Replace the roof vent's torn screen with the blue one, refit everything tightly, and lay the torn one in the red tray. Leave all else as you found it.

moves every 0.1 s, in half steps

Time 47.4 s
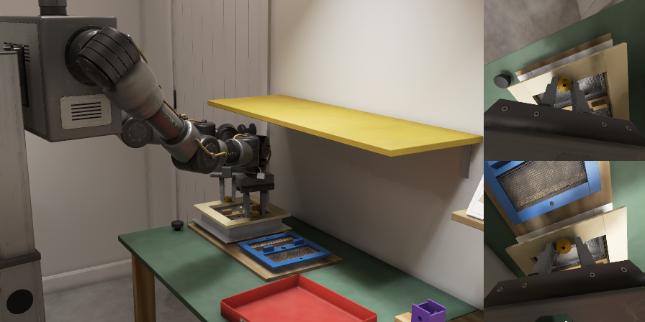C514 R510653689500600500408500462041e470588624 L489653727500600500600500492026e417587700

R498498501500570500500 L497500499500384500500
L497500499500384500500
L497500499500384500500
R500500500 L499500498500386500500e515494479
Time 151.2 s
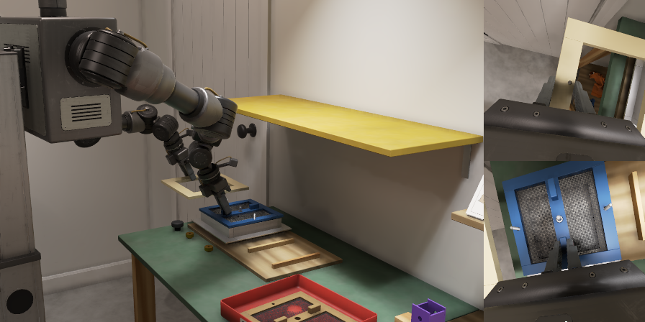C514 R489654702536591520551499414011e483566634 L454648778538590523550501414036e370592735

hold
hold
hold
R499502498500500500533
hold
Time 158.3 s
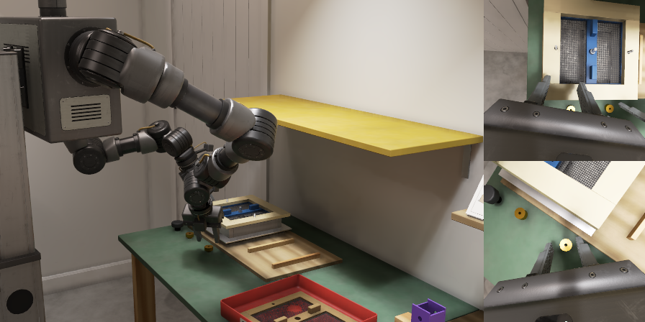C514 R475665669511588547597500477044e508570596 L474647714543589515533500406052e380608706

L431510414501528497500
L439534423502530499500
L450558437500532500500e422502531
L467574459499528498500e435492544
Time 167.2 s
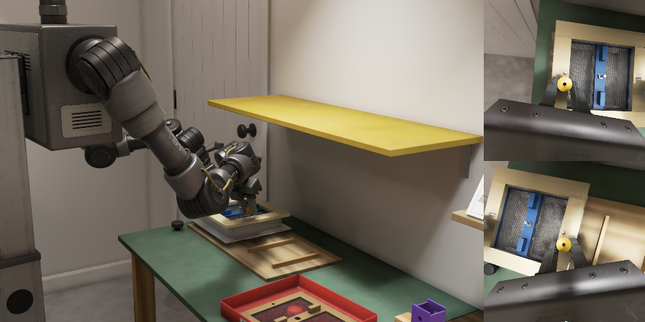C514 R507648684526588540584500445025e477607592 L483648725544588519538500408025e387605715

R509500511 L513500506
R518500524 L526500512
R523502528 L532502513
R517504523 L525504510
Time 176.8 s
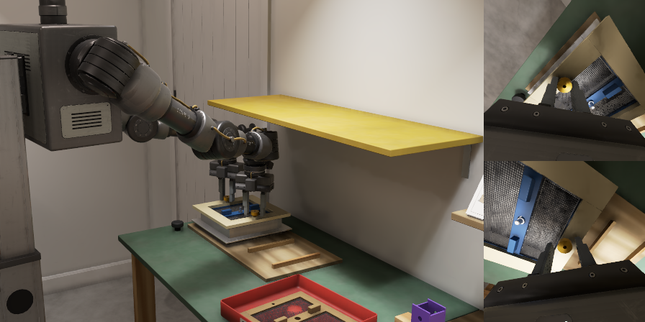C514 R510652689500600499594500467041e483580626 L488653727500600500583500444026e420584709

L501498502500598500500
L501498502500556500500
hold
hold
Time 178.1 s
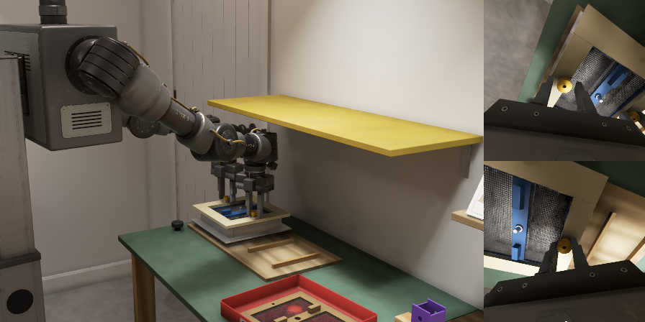C514 R510653689500600499587500451025e481582626 L488653727500600500572500430042e421582711

R500500500502622499500 L500500500500380500500
R500500500502622499500 L500500500500380500500
R500500500500622500500 L500500500500378500500
R500500500500620500500 L499500498500380500500
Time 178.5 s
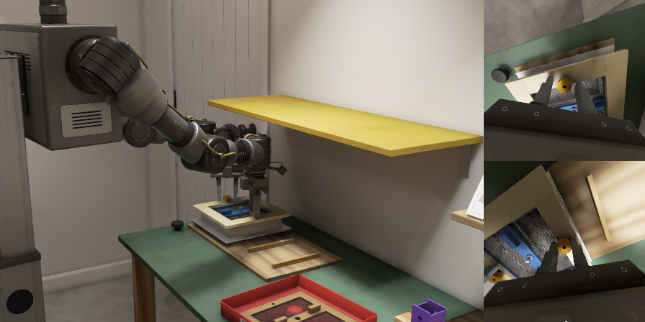C514 R510653689500600500516500401025e476589624 L488653727500600499599500512042e418589705

R500500500500620500500 L500500500503380501500
R499500498500622500500 L502500499503380501500
R499500498500620500500 L500500500500380500500
R497500499500620500500 L500500500500380500500
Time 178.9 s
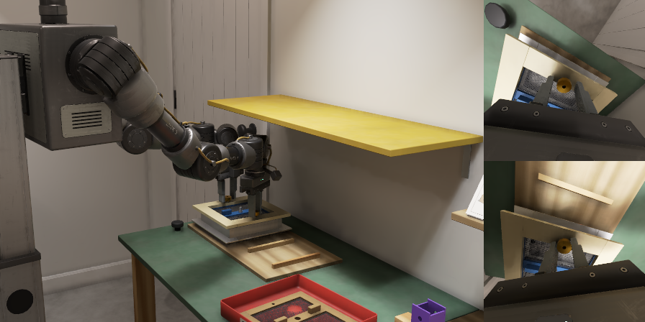C514 R510653689500600500441500419025e471593623 L488653727500600499561500579042e416593700

R497500499500614500500 L499500498500378500500
R497500499500576500500 L501498497501380502500
R497500499500536500500 L500498500500378500500
L500500500500380500500
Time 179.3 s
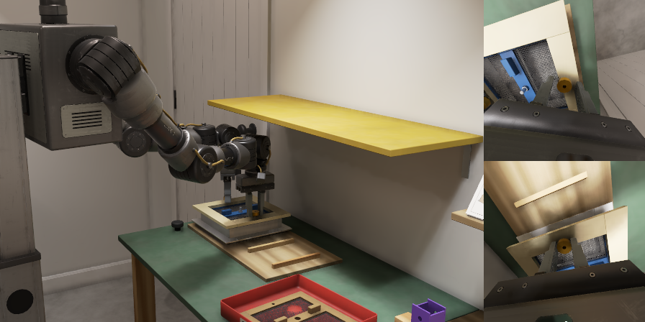C514 R510653689500600500408500462025e468594623 L488653727500600499485501599042e417594697

L498500501502380499500
L499500498501380502500
L500498500500386500500
L500498500500426500500
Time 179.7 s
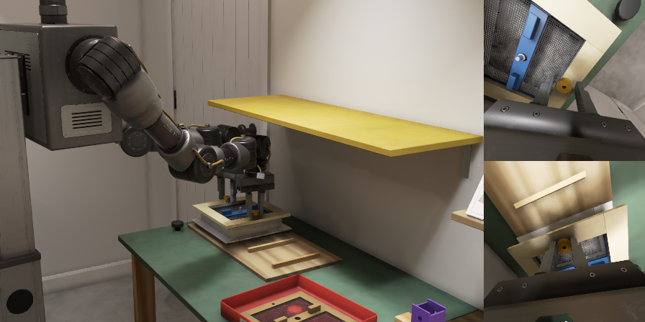C514 R510653689500600500407500462025e468594623 L488653727500600500425500566042e419592695

L500498500502466499500
L498498501501494502500
hold
hold
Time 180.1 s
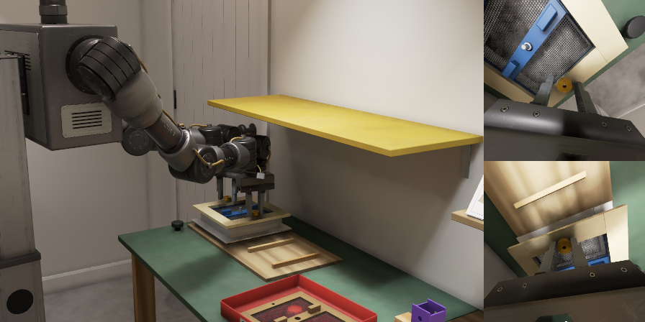C514 R510653689500600500407500462025e468594623 L488653727500600500411500546042e420592695

L499500498
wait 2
L497500499
hold
L497500499
hold
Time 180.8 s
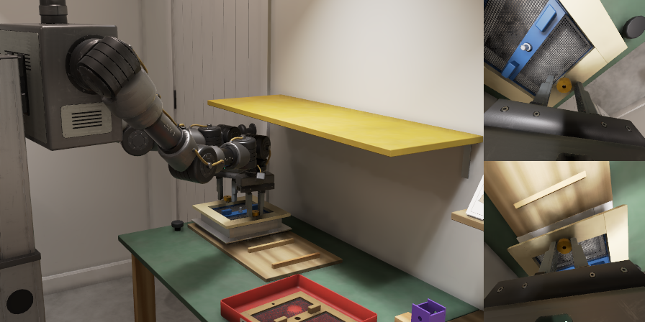C514 R510653689500600501407500462025e468594623 L488653727500600500412500547042e420592695

hold
R499500498500498500516 L499498498500500500460
L499498498500500500460
L500500500500500500460
L500500500500500500460
hold
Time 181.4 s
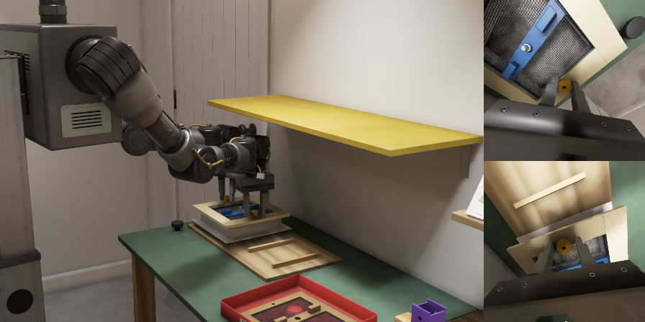C514 R510653689500600500408500462041e468594623 L488653727500600500412500547026e420592694

hold
R498500501500478500500 L500500500499524498500
R498500501500438500500 L500500500499566498500
R500500500500406500500 L500500500500602500500
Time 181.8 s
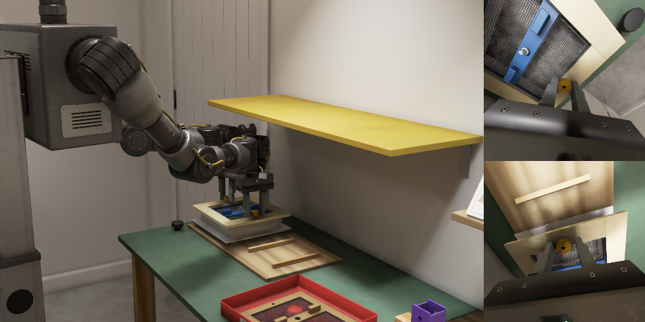C514 R510653689500600500415500448041e469594623 L488653727500600500421500561025e419593695

R502500499500390500500e513494499 L500500500502618499500
R500498500500390500500 L500500500500622500500
R500498500500390500500 L500500500500622500500
R500498500500390500500 L500500500500622500500
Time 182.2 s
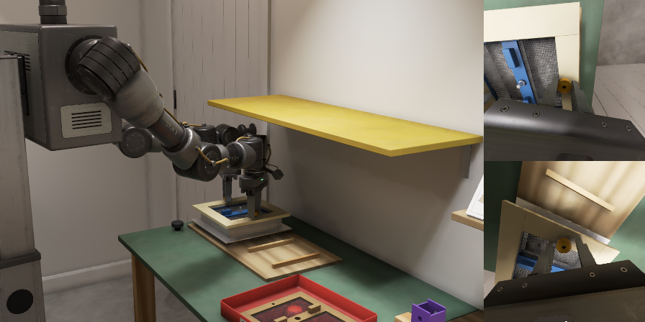C514 R510652689500600500471500404041e472592623 L488653727500600500487500599025e416594697

R502500499501390502500 L500500500500622500500
R502500499501390502500 L500500500500622500500
R500500500501390502500 L500500500500620500500
R500500500500390500500 L500500500500620500500
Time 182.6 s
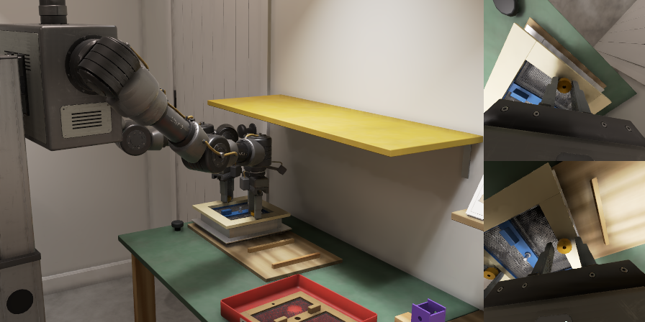C514 R510653689500600500542500409041e478587624 L488653727500600500562500578025e416593700

R500500500500390500500e527466509 L499500498500620500500e505486518
R501500497500412500500 L499500498500620500500
R499498498501450502500 L499500498500622500500
L499500498500622500500
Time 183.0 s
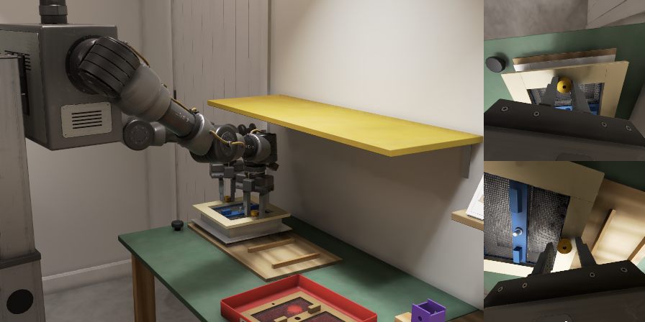C514 R510653689500600500585500448041e482582626 L488653727500600500600500510025e418589705

R500498500500498500500 L499500498500620500500
R500500500 L499500498500620500500e516466528
L499500498500620500500
L497500499500596500500
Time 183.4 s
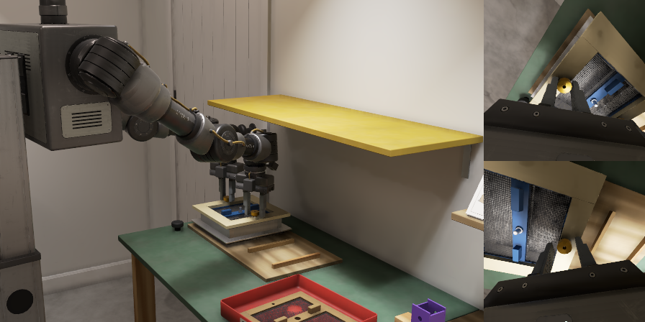C514 R510653689500600500586500449041e482582626 L488653727500600500576500435025e420583711

L498500501500554500500
hold
hold
hold
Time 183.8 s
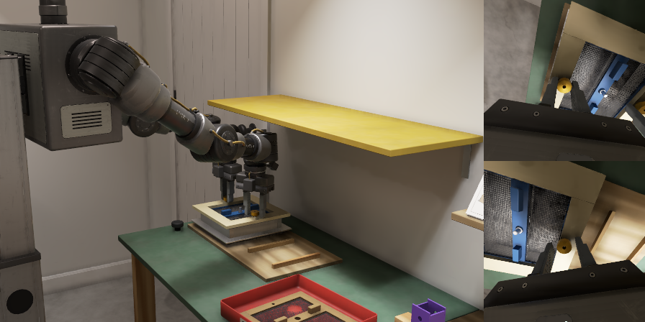C514 R510653689500600500586500448041e482582626 L488653727500600500558500419025e422580712

R498500501500500500460 L498500501500500500516
R498500501500500500460
R500500500500500500460
R500498500500500500463
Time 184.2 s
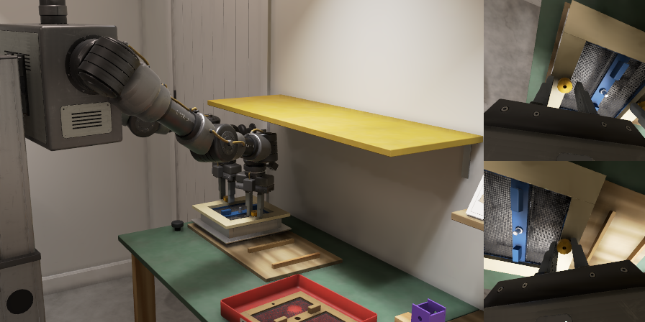C514 R510653689500600500586500448026e482582626 L488653727500600500558500418041e421580712

L502498499500498500500
hold
R500500500500522500500 L502498499500474500500
R498500501500562500500 L500500500500432500500
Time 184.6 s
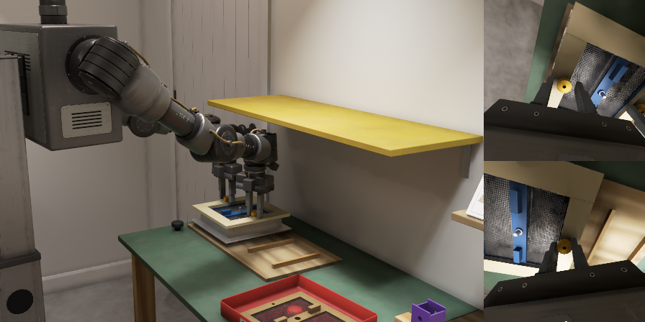C514 R510653689500600500581500441025e482582626 L488653727500600500566500425041e421580712

R498500501500596500500 L500500500500396500500e484538475
R498500501500608500500 L500500500500382500500
R498500501500610500500 L497500499500380500500
R498500501500612500500 L498500501500380500500
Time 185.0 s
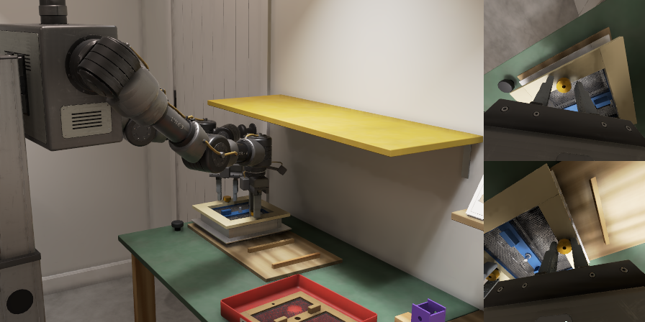C514 R510653689500600500533500405025e477587624 L488653727500600499598500482041e419587707

R498500501500612500500 L498500501500380500500
R498500501500612500500 L500500500501380502500
R498500501500612500500 L501500497501380502500
R498500501500612500500 L501500497500380500500
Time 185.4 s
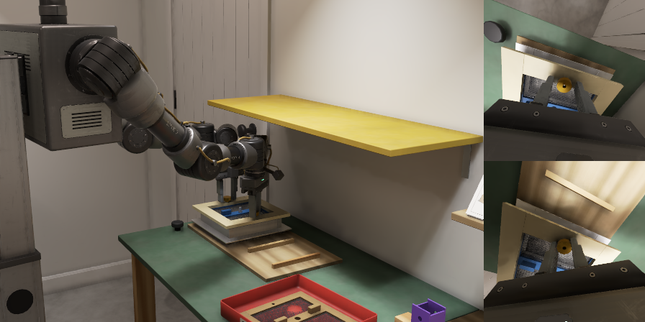C514 R510653689500600500453500412025e472592623 L488653727500600499575501566041e417592702

R498500501500612500500 L500500500502380499500
R498500501500612500500 L498500501500380500500
R498500501500590500500 L500500500501380502500
R498500501500550500500 L500500500500380500500
